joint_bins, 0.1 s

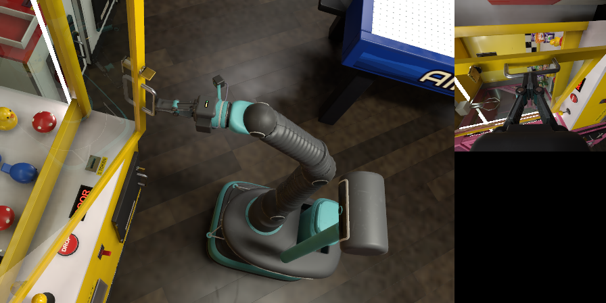R joints -13 -7 55 -14 54 100, 532 61 1163, 98 3 -19, -19 0 -98, 0. Torso joints 43. Camera 429 526 2012, -8 -42 -91, -96 -20 17

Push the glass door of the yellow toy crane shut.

134 133 127 133 117 124 0 128
